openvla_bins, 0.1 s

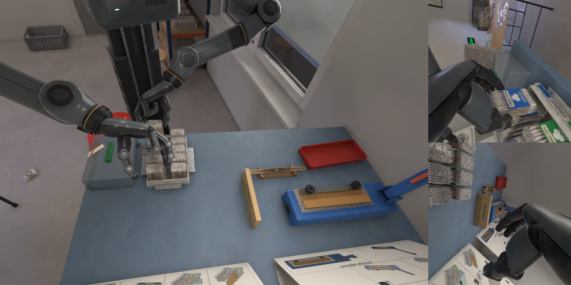R -148 57 487, 40 92 1, 84 -37 39, 62, tips 17 7 124, 27 86 125, 6 86 125, -13 40 66. L -191 -62 677, 1 98 20, 99 -4 15, 43, tips 17 -19 123, 26 -79 125, 6 -79 124, -13 -42 57. Camera 617, 8 -62 -78

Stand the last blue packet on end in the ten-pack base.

128 128 128 128 128 128 165 128 128 128 128 128 128 128 128 128 128 128 128 128 131 130 128 128 128 76 128 128 128 128 128 128 128 128 128 128 128 128
